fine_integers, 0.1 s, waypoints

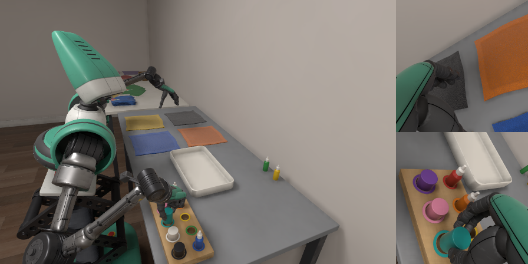R 313 -399 891, -1 0 -100, 71 70 -1, 25, tips 15 26 124, 24 67 125, 6 66 125, -10 43 56, -22 42 51. L 498 325 1013, 1 -1 -100, -97 -26 0, 96, tips 15 12 123, 21 -106 124, 4 -106 125, -13 -107 122, -28 -104 102. Base. Camera 188 -934 1446, 34 84 -43, 93 -35 5
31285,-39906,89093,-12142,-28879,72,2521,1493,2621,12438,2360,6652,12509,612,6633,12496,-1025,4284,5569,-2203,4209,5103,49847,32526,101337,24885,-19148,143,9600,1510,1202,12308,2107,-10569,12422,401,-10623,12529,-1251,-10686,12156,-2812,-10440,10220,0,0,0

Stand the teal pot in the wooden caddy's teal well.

31136,-39961,88766,-12191,-28996,-112,1047,1611,4058,12026,2259,5941,12330,594,5914,12248,-1036,4304,5523,-2139,4125,5071,49881,32495,101421,24841,-19219,147,9600,1510,1202,12308,2107,-10569,12422,401,-10623,12529,-1251,-10687,12156,-2813,-10440,10220,-2,2,2
